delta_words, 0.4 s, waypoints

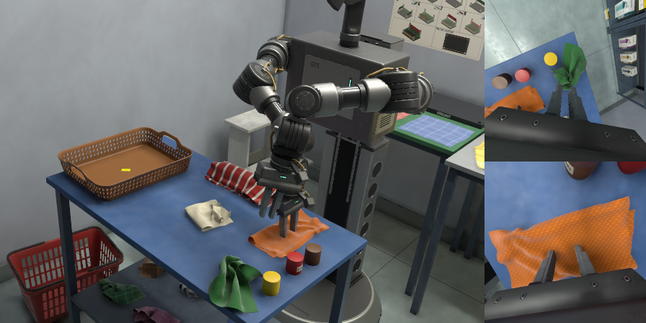R 201 933 1351, 5 100 -5, -68 0 -73, 37. L 112 733 1133, -21 96 -16, -95 -24 -18, 14. Base. Camera 947, 3 47 88, 100 -7 0

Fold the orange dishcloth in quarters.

R down 3 tipaway 0 close 5 L near 1 B500500500
